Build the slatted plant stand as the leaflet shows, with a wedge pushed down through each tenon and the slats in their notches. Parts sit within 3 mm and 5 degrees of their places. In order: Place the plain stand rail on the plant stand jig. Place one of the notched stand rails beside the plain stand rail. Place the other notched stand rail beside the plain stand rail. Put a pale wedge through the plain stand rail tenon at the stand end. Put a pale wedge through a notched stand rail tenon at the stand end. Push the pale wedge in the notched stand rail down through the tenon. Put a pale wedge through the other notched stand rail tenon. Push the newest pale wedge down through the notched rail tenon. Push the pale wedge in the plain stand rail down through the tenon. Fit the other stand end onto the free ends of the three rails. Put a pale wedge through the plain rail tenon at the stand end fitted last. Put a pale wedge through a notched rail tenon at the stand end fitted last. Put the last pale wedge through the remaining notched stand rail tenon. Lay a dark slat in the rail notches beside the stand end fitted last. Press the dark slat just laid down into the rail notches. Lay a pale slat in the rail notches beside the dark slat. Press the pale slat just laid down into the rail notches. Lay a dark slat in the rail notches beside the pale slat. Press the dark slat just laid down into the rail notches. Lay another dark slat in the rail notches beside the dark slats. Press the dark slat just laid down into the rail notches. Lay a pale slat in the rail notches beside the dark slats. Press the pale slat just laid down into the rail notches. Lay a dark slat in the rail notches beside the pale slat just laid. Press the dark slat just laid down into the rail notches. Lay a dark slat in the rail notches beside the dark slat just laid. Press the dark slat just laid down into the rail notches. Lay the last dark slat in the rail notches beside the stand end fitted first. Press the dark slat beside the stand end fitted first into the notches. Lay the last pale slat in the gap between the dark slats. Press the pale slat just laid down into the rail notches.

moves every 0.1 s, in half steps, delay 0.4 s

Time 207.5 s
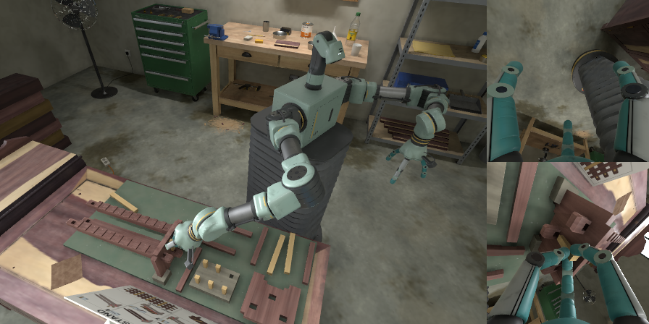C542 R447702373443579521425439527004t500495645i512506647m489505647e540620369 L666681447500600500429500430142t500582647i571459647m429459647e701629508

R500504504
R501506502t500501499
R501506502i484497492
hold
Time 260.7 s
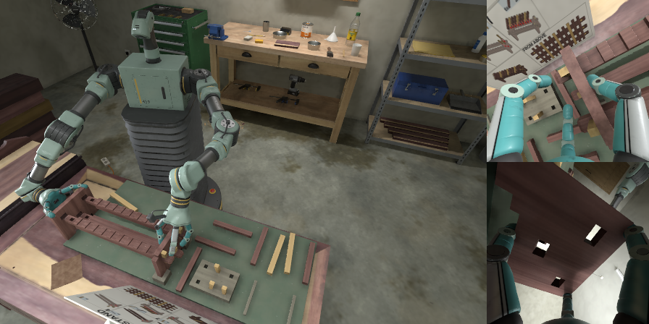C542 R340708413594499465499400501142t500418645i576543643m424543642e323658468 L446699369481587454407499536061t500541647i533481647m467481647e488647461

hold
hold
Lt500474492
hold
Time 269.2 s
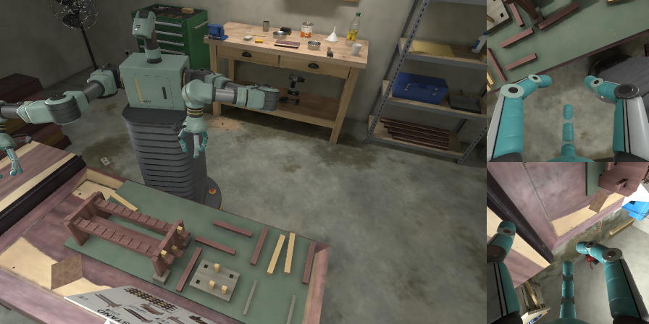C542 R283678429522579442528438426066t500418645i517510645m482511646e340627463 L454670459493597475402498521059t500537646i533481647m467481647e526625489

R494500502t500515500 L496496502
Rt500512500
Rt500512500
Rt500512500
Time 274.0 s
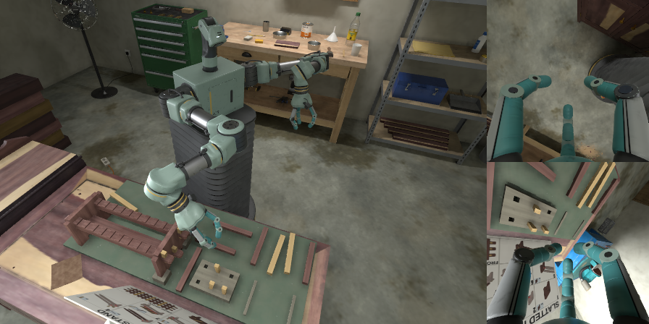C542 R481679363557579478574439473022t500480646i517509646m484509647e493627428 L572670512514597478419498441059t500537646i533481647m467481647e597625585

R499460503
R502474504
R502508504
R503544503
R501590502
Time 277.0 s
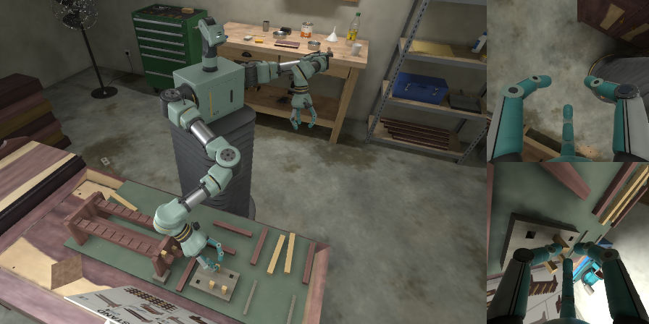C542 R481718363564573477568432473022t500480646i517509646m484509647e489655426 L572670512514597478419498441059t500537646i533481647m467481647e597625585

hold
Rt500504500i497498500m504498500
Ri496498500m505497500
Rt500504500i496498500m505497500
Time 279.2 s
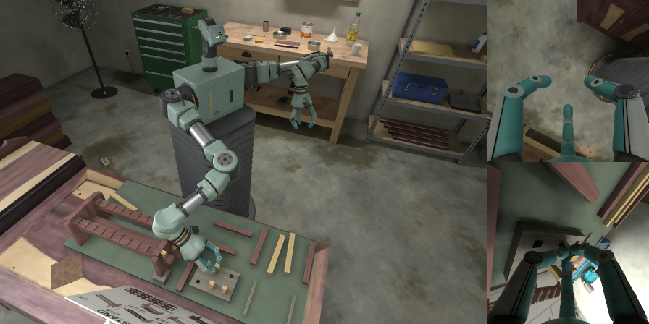C542 R481722363565572477567431473005t500493645i512506646m489505646e488658426 L572670512514597478419498441059t500537646i533481647m467481647e597625585

R494448502i487497494m513497494
R483440507t500503499
R472426510
R456398515
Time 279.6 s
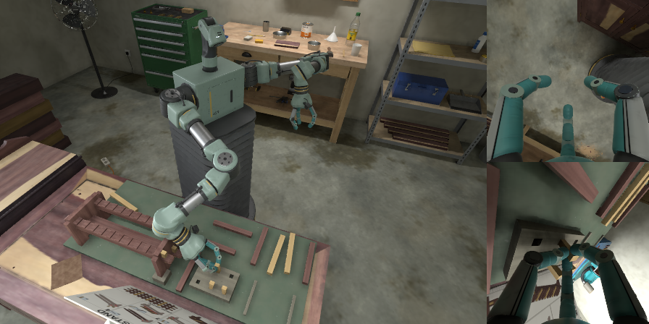C542 R481719363565572477567431473005t500493645i512506646m489505646e488655425 L572670511514597478419498441059t500537646i533481647m467481647e597625585

R443376520m513497493
R430366526
R419370530
R406390534503498501500t500502499m513498494
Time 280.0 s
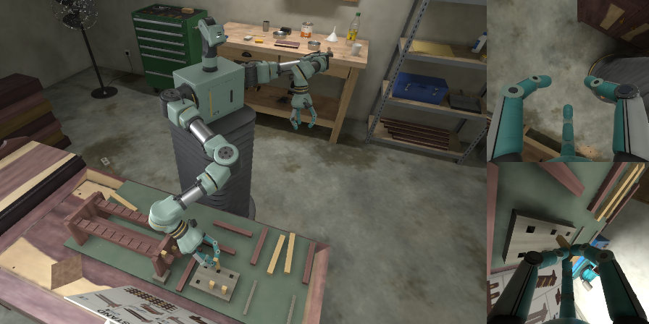C542 R478709364565572476567431473005t500494645i512506646m489505646e489646424 L572670512514597478419498441059t500537646i533481647m467481647e597625585

R392412538
R375440543501498502500
R360462549501500502500e403440457
R347480555e384446454
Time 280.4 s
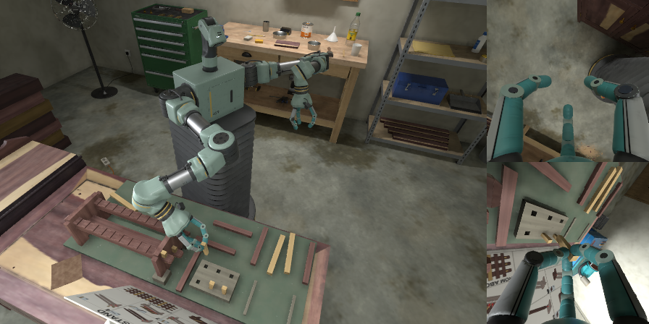C542 R467688368565572476567431473005t500494645i512506646m489505646e484628420 L572670512514597478419498441059t500537646i533481647m467481647e597625585

R340490558t500501499e367452455
R334496560e355466458
R334498560e352476466
R333498561501498502500e346484475
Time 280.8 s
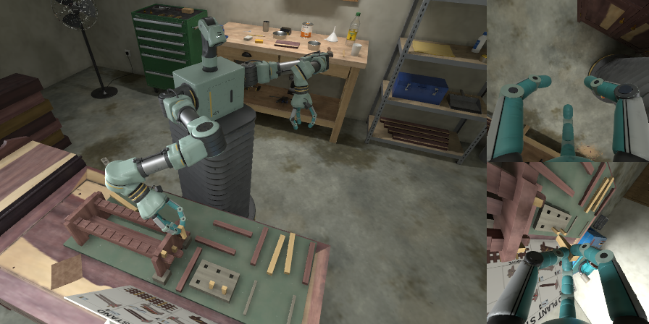C542 R446678375564573477568432473005t500494645i512506646m489505646e468617413 L572670512514597478419498441059t500537646i533481647m467481647e597625585

R333498561m514498493e344486487
R333498561i487497493e342494496
R334498560501500502500t500501500e342496507
R335498562e343498520
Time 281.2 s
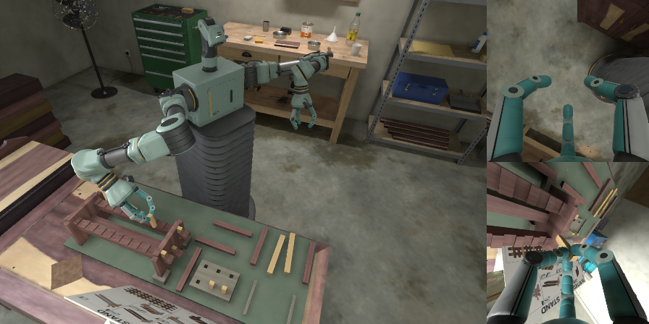C542 R419677384564573477568432473005t500493645i512506646m489505646e443612406 L572670511514597478419498441059t500537646i533481647m467481647e597625585

R335498562
R333498563499502503500
R333498563e347510555
R337498561499500503500
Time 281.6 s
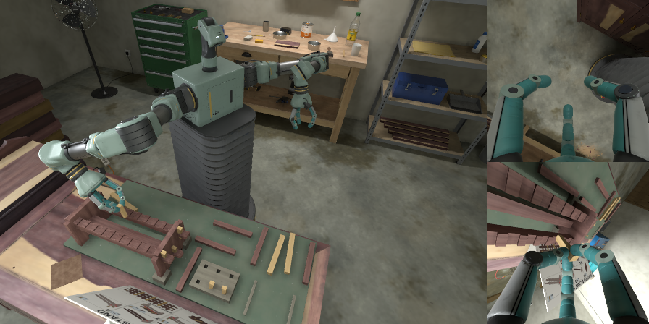C542 R392677394564573478568432473005t500493645i512506646m489505646e416611407 L572670511514597478419498441059t500537646i533481647m467481647e597625585

R344502558i486498494
R369516550502500504500
R397530540
R439540524501502506500
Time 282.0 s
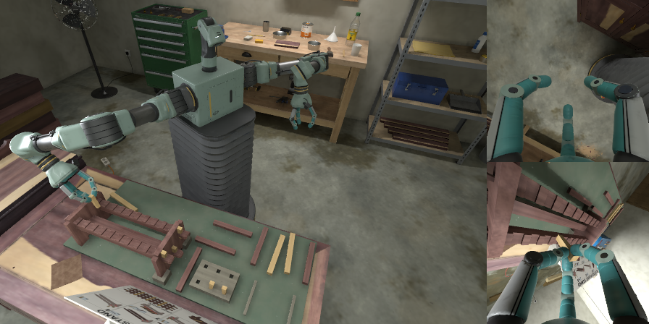C542 R364677404563574477569433473005t500493645i512506646m489505646e389612415 L571670511514597478419498441059t500537646i533481647m467481647e597625585

R469544513
R493550503499500507500t500499500
R506556499
R516560497500500504500i486497493
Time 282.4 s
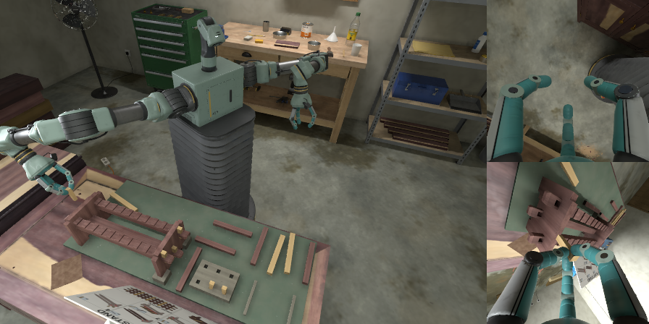C542 R342681412563575478570434473005t500494645i512507646m489505646e372619425 L571670511514597478419498441059t500537646i533481647m467481647e597625585

R522560495t500501500
R527556493501500502500
R529548492
R527536493
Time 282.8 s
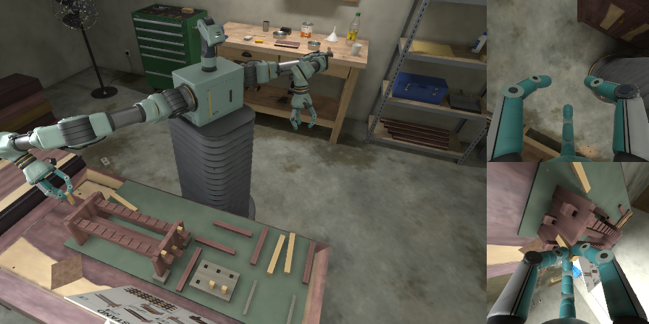C542 R341690412560577478572436473006t500493645i512507646m489505646e372625423 L572670511514597478419498441059t500537646i533481647m467481647e597625585

R522524495
R514512498
hold
hold
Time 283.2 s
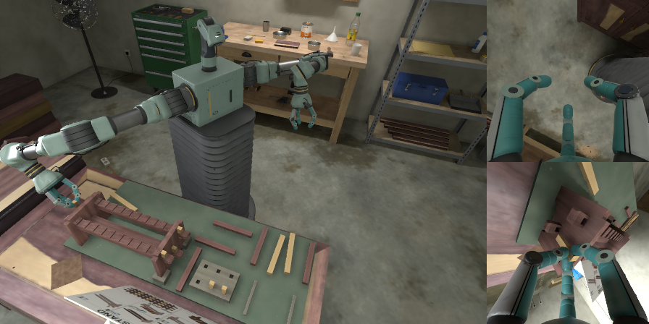C542 R345700411560577478572436473006t500493645i512507646m489505646e375627421 L571670511514597478419498441059t500537646i533481647m467481647e597625585

hold
hold
hold
hold
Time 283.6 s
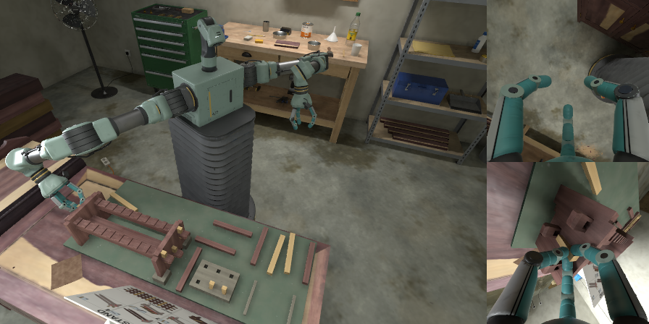C542 R347702410560577478572437473006t500493645i512507646m489505646e376627420 L572670511514597478419498441059t500537646i533481647m467481647e597625585

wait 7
R502498504
R502502504500496500500
R502506504500494500500
R499508503
R499508503
R499508503
R502508504
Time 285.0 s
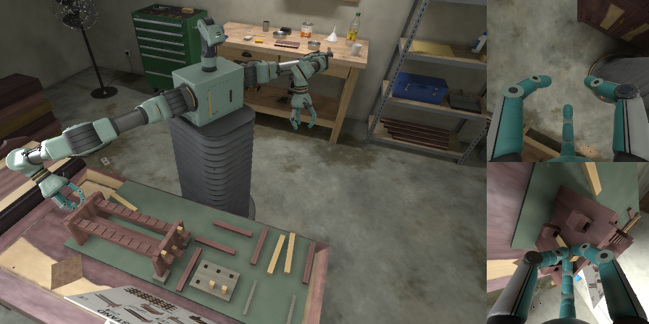C542 R348703410560577479573437474006t500493645i512507646m489505646e376628420 L572670511514597478419498441059t500537646i533481647m467481647e597625585

R501506502
R501504502
R499502503
hold
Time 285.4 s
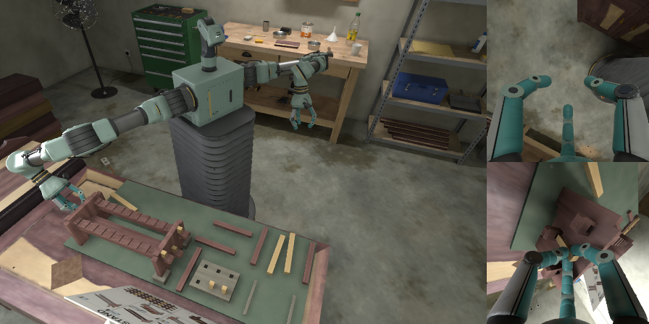C542 R348705410560577480573437474006t500493645i512507646m489505646e375629421 L572670511514597478419498441059t500537646i533481647m467481647e597625585

hold
hold
R501504502498498501500
R501510502t500502499i486495493m514496493
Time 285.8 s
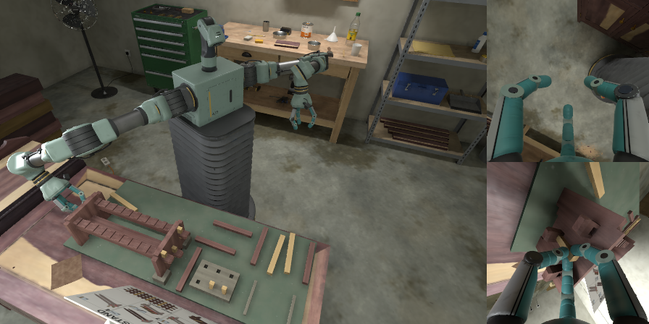C542 R348706410560577480573437474006t500493645i512507646m489505646e375629421 L572670511514597478419498441059t500537646i533481647m467481647e597625585

R501510502t500501500i495499498m505499498
Rt500499500i501501500m499500500
Rt500497500i502502500m498501500
Rt500496500i503502500m497502500
Rt500495500i503502500m497503500
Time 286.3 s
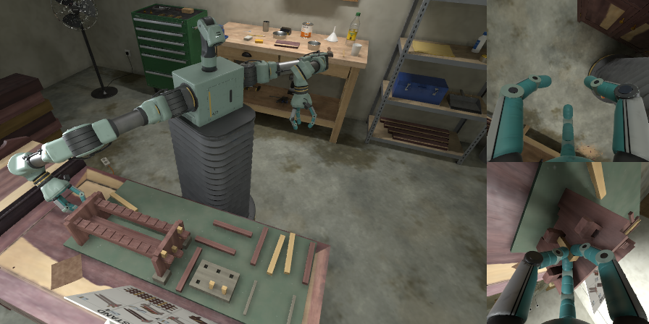C542 R348707410560577480573437475006t500493645i512506646m489505646e374630421 L572670511514597478419498441059t500537646i533481647m467481647e597625585

Rt500492501i504503500m496504500
Rt500493501i502501500m497502500
Rt500495501m498501500
Ri499500500
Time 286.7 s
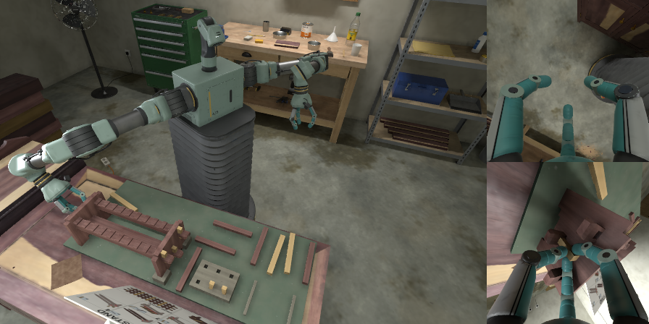C542 R348708410560577480573437475014t500489645i516508646m486507646e374630421 L572670511514597478419498441059t500537646i533481647m467481647e597625585

R499494503t500498500m500501500
R495480504t500499500
R492466506502502499500
R490464507510510493500
R492470506519522488500
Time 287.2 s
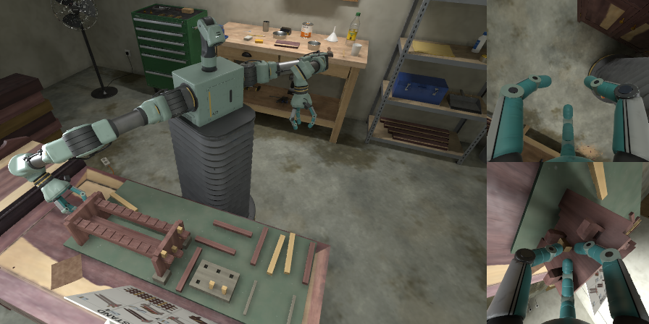C542 R348708410560577480573437475022t500482646i517510646m483509646e374630421 L572670511514597478419498441059t500537646i533481647m467481647e597625585

R492482506533538479500
R493490505541552474500
R493494505551564467500
R495494504554570464500
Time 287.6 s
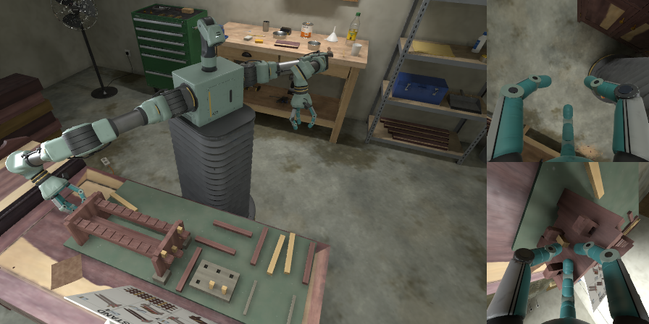C542 R346703410561577480572436472023t500481646i517510646m483510646e374629421 L572670511514597478419498441059t500537646i533481647m467481647e597625585

R494494507556570463500
R496496506553564466500
R498502505546554471500
R501508502535544476500
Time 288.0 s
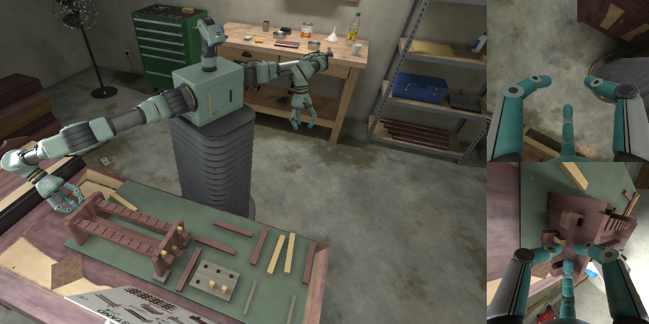C542 R345702411566572480549438439023t500481646i517510646m483510646e369630425 L571670511514597478419498441059t500537646i533481647m467481647e597625585

R504524500522528484500
R506538499512516493500
R506542499
R503536503
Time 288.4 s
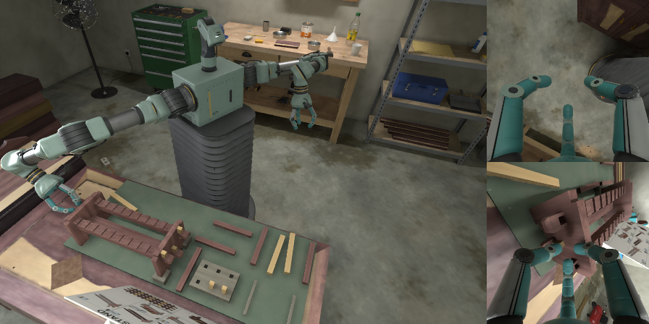C542 R345702411571566476512455411023t500481646i517510646m483510646e366632428 L572670511514597478419498441059t500537646i533481647m467481647e597625585

R501524502
R499516503
R499512503
R499510503
